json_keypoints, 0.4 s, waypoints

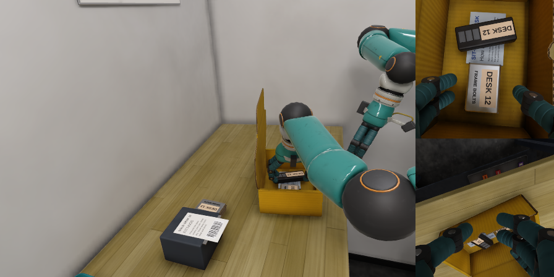R 383 -50 149, 35 7 -93, 18 97 14, 28, tips 0 -23 146, 12 22 147, -12 21 147. L 545 1 80, 13 -37 -92, -97 -22 -5, 67, tips 0 42 145, 12 -41 146, -12 -44 146. Base. Camera 403 706 522, 46 -80 -39, -89 -44 -13
{"right": {"points": [340.4, -58.7, 261.1, 378.8, -73.3, 145.8, 387.3, -26.9, 152.6], "thumb": [0.0, -23.0, 145.7], "index": [11.5, 21.9, 146.7], "middle": [-11.5, 21.5, 146.7]}, "left": {"points": [529.5, 45.8, 189.8, 502.5, -8.5, 77.4, 587.5, 10.7, 81.6], "thumb": [0.0, 42.1, 145.2], "index": [11.5, -40.6, 146.4], "middle": [-11.5, -43.9, 146.5]}, "base": [0.0, 0.0, 0.000]}

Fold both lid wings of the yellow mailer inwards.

{"right": {"points": [340.4, -58.4, 260.7, 378.6, -73.1, 145.4, 387.2, -26.6, 152.2], "thumb": [0.0, -23.2, 146.0], "index": [11.5, 21.7, 147.0], "middle": [-11.5, 21.7, 146.8]}, "left": {"points": [463.7, 83.8, 271.5, 472.9, 23.9, 159.3, 550.6, 52.4, 183.6], "thumb": [0.0, 42.6, 145.2], "index": [11.5, -41.0, 146.5], "middle": [-11.5, -40.9, 146.5]}, "base": [0.0, -0.2, 0.000]}
